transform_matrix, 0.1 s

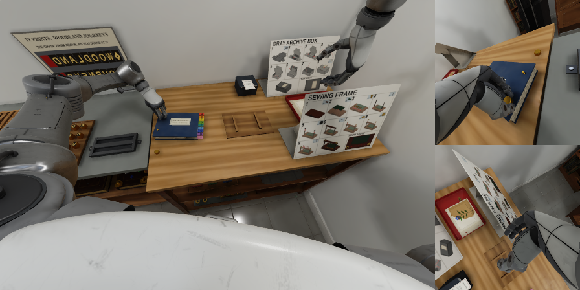R 666 -274 1236, 54 36 -76, -53 -55 -64, 60, tips 12 13 134, 25 88 135, 7 89 136, -11 89 131. L 625 412 932, 1 0 -100, 44 90 0, 14, tips 16 -35 134, 25 -63 134, 6 -67 135, -11 -45 63. Base. Head 9 57. Camera 125 12 1512, 53 9 -84, 16 -99 0
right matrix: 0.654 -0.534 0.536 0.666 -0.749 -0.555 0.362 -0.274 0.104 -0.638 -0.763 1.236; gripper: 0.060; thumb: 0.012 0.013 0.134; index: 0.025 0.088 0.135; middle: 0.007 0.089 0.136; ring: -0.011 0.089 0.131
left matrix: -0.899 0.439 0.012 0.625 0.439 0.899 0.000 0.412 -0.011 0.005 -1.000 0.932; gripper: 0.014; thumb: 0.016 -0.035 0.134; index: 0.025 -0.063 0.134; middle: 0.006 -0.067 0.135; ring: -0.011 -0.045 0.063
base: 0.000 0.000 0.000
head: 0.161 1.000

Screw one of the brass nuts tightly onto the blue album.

right gripper: 0.059; middle: 0.007 0.088 0.136; ring: -0.011 0.088 0.131
left matrix: -0.615 0.788 0.001 0.628 0.788 0.615 0.003 0.411 0.002 0.003 -1.000 0.930; gripper: 0.000; thumb: 0.015 -0.044 0.131; index: 0.025 -0.062 0.134; middle: 0.006 -0.060 0.133; ring: -0.011 -0.046 0.061
base: 0.000 0.000 -0.001
